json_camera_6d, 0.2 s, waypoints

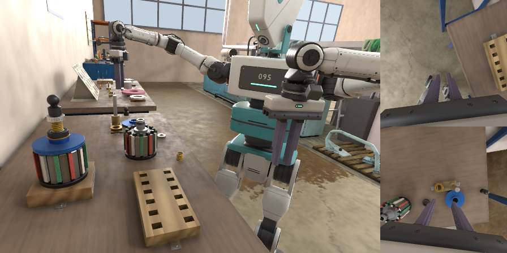R -342 -200 1074, -5 94 33, -4 -33 94, 50. L 240 87 578, -6 94 33, -100 -3 -10, 22. Base. Camera 419, 6 -94 -33
{"right": {"position": [-0.342, -0.200, 1.074], "rotation": [-0.998, -0.032, -0.050, -0.036, -0.328, 0.944], "gripper": 0.050}, "left": {"position": [0.240, 0.087, 0.578], "rotation": [0.081, 0.337, -0.938, -0.995, -0.028, -0.096], "gripper": 0.022}, "base": [0.000, 0.000, 0.000]}

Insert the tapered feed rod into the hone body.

{"right": {"position": [-0.376, -0.194, 1.104], "rotation": [-0.992, -0.090, 0.087, 0.112, -0.326, 0.939], "gripper": 0.050}, "left": {"position": [0.240, 0.088, 0.578], "rotation": [0.081, 0.338, -0.938, -0.995, -0.025, -0.095], "gripper": 0.022}, "base": [0.000, 0.000, 0.000]}
